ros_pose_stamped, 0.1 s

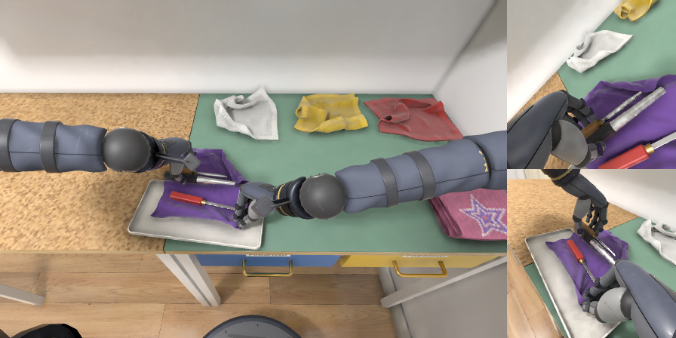R 370 58 843, -27 38 -88, 83 56 0, 0, tips 14 40 125, 21 50 125, 4 48 126, -13 47 122, -28 49 109. L 479 207 858, 1 0 -100, -99 13 -1, 30, tips 16 -24 124, 21 -69 125, 4 -69 125, -13 -68 122, -27 -66 110. Base. Head 5 52. Camera 125 7 1346, 61 5 -79, 9 -100 0
right_pose: {position: {x: 0.3700, y: 0.0583, z: 0.8427}, orientation: {x: -0.454, y: -0.858, z: -0.110, w: 0.213}}
right_gripper: {position: 0.0000}
right_thumb: {thumb_x: 0.0136, thumb_y: 0.0401, thumb_z: 0.1250}
right_index: {index_x: 0.0208, index_y: 0.0497, index_z: 0.1254}
right_middle: {middle_x: 0.0042, middle_y: 0.0482, middle_z: 0.1260}
right_ring: {ring_x: -0.0126, ring_y: 0.0472, ring_z: 0.1216}
right_little: {little_x: -0.0280, little_y: 0.0489, little_z: 0.1088}
left_pose: {position: {x: 0.4791, y: 0.2066, z: 0.8582}, orientation: {x: -0.659, y: 0.752, z: -0.005, w: 0.005}}
left_gripper: {position: 0.0301}
left_thumb: {thumb_x: 0.0160, thumb_y: -0.0240, thumb_z: 0.1244}
left_index: {index_x: 0.0211, index_y: -0.0695, index_z: 0.1252}
left_middle: {middle_x: 0.0039, middle_y: -0.0687, middle_z: 0.1254}
left_ring: {ring_x: -0.0127, ring_y: -0.0677, ring_z: 0.1217}
left_little: {little_x: -0.0273, little_y: -0.0656, little_z: 0.1096}
base: {forward: 0.0000, left: 0.0000, turn_left: 0.000}
head: {pan: 0.086, tilt: 0.906}

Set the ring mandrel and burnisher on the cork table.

right_pose: {position: {x: 0.3701, y: 0.0584, z: 0.8415}, orientation: {x: -0.454, y: -0.858, z: -0.110, w: 0.213}}
right_gripper: {position: 0.0001}
right_thumb: {thumb_x: 0.0173, thumb_y: 0.0632, thumb_z: 0.1156}
right_index: {index_x: 0.0193, index_y: 0.0385, index_z: 0.1209}
right_middle: {middle_x: 0.0048, middle_y: 0.0407, middle_z: 0.1220}
right_ring: {ring_x: -0.0126, ring_y: 0.0480, ring_z: 0.1216}
right_little: {little_x: -0.0280, little_y: 0.0488, little_z: 0.1087}
left_pose: {position: {x: 0.4793, y: 0.2067, z: 0.8581}, orientation: {x: -0.659, y: 0.752, z: -0.005, w: 0.005}}
left_gripper: {position: 0.0152}
left_thumb: {thumb_x: 0.0163, thumb_y: -0.0522, thumb_z: 0.1151}
left_index: {index_x: 0.0206, index_y: -0.0535, index_z: 0.1204}
left_middle: {middle_x: 0.0043, middle_y: -0.0597, middle_z: 0.1224}
left_ring: {ring_x: -0.0120, ring_y: -0.0637, ring_z: 0.1207}
left_little: {little_x: -0.0273, little_y: -0.0655, little_z: 0.1095}
